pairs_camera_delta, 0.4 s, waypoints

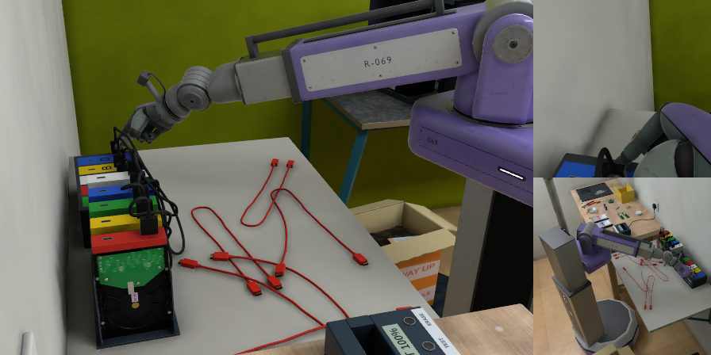R -305 -69 1278, -68 73 9, -25 -34 90, 0, tips 15 41 121, 17 59 122, 7 33 70, -8 28 65, -17 31 56. Base. Camera 604, 2 -90 -43

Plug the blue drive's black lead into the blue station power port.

position x=+0 y=+4 z=+1 rotation rx=-2.7 ry=+2.7 rz=-1.1 thumb thumb_x=+4 thumb_y=+26 thumb_z=-14 index index_x=+5 index_y=-27 index_z=-12 middle middle_x=+0 middle_y=+0 middle_z=+1 ring ring_x=+0 ring_y=+0 ring_z=-2 little little_x=+0 little_y=+0 little_z=+1 | base forward=+0 left=+0 turn_left=+0.0
